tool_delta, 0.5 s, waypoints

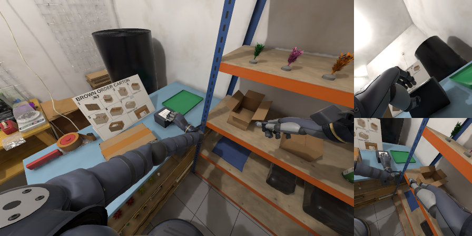R 300 315 211, -17 98 -8, 4 9 100, 0, tips 65 96 79, 23 80 105, 5 84 111, -13 78 106, -32 69 91. L -33 543 584, -67 47 58, 35 88 -31, 30, tips 15 -24 125, 21 -69 126, 4 -69 125, -12 -70 122, -28 -72 109. Base. Head 17 43. Camera 1398, 0 68 73, 100 0 0

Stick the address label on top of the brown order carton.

R500500500t500500500i500500500m500500500r500500500l500500500 L500498505500500500494t500495500i500505500m500504500r500505500l500504500 E500500
